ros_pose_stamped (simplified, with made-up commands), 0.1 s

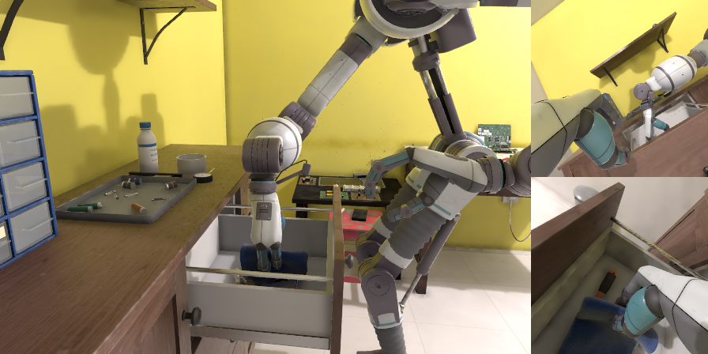R 354 371 86, -3 -40 -92, 0 92 -40, 4, tips 21 40 154, 30 65 155, 6 64 154. L 126 475 279, 71 -1 -70, -70 1 -71, 44, tips 21 -26 153, 30 -90 154, 6 -90 154. Camera 233 1221 520, 16 -95 -26, -99 -16 -1
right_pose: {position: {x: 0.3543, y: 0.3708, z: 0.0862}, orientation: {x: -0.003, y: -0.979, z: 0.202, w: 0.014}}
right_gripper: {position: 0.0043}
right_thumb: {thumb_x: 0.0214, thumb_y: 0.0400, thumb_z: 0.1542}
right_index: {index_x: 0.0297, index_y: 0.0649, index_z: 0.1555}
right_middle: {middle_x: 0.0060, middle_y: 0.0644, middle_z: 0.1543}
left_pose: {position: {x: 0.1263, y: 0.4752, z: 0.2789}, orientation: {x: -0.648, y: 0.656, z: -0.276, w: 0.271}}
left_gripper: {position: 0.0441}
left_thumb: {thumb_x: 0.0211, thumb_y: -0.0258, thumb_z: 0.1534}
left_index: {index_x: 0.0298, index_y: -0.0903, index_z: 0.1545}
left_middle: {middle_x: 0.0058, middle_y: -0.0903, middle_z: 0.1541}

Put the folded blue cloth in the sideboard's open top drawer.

right_pose: {position: {x: 0.3535, y: 0.3921, z: 0.0667}, orientation: {x: -0.004, y: -0.979, z: 0.204, w: 0.011}}
right_gripper: {position: 0.0000}
right_thumb: {thumb_x: 0.0226, thumb_y: 0.0590, thumb_z: 0.1488}
right_index: {index_x: 0.0290, index_y: 0.0524, index_z: 0.1507}
right_middle: {middle_x: 0.0058, middle_y: 0.0602, middle_z: 0.1521}
left_pose: {position: {x: 0.1264, y: 0.4751, z: 0.2789}, orientation: {x: -0.648, y: 0.656, z: -0.276, w: 0.271}}
left_gripper: {position: 0.0442}
left_thumb: {thumb_x: 0.0210, thumb_y: -0.0250, thumb_z: 0.1534}
left_index: {index_x: 0.0299, index_y: -0.0910, index_z: 0.1543}
left_middle: {middle_x: 0.0055, middle_y: -0.0905, middle_z: 0.1547}
